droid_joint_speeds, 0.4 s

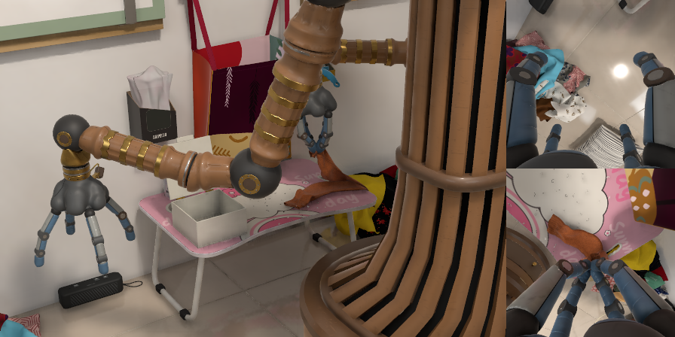R joints 40 50 -93 98 46 -97 139, 615 -119 408, 1 -10 -100, 15 -98 10, 4, tips 0 -11 180, 11 1 179, 1 12 180, -14 1 181. L joints 26 16 19 89 -5 -104 45, 511 612 348, 0 0 -100, 0 -100 0, 195, tips 0 110 179, 110 0 179, 0 -110 179, -110 0 179. Torso joints 14. Base. Camera -1020 1071 1197, 79 -47 -39, -52 -85 -2

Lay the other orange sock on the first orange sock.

[-0.31, 0.00, -0.06, -0.25, -0.07, 0.09, -0.05, 1.00, 0.000, 0.000, 0.000, 0.000, 0.000, 0.000, 0.000, 0.000, 0.000, 0.000, 0.000, 0.000, 0.00, 0.00, 0.00, -0.01, 0.00, 0.01, 0.00, 0.00, 0.000, 0.000, 0.000, 0.000, 0.000, 0.000, 0.000, 0.000, 0.000, 0.000, 0.000, 0.000, 0.003, 0.000, 0.000, 0.000]
